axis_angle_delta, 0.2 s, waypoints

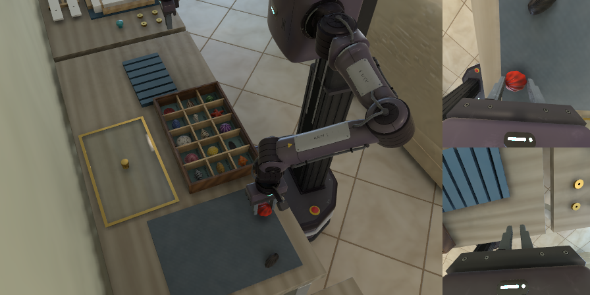R 410 -422 133, 0 0 -100, 0 -100 0, 16. L 310 424 43, 0 0 -100, 100 5 0, 47. Base. Camera 631 1038 1198, -18 -59 -79, -96 28 0

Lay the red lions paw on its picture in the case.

right position: 0.0 0.0 0.0
left position: 0.6 -1.7 3.7; rotation: -0.01 0.00 -1.00 3.0; gripper: 4.6
base: 0.0 0.0 0.0
